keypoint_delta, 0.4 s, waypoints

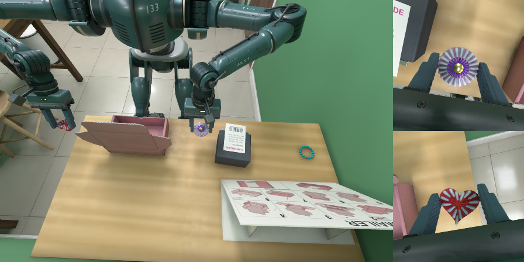R -458 541 316, -2 89 -45, -100 0 3, 54. L 23 555 310, 0 98 -21, -100 1 4, 55. Base. Camera 670, 1 88 48, 100 -1 0

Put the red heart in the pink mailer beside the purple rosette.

R510508519491502504502502507 L355508487503500499492501499 B500500500
